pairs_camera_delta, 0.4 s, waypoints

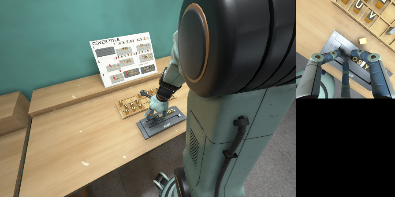R 24 93 643, -25 66 71, 81 -27 53, 33, tips 0 -24 147, 22 12 146, -21 12 147. Base. Camera 577, 0 -72 -69

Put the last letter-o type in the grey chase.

position x=-1 y=-5 z=+5 rotation rx=-2.3 ry=-4.7 rz=-2.0 grip=-13 thumb thumb_x=+0 thumb_y=+22 thumb_z=-12 index index_x=+0 index_y=+0 index_z=+0 middle middle_x=+0 middle_y=+0 middle_z=+0
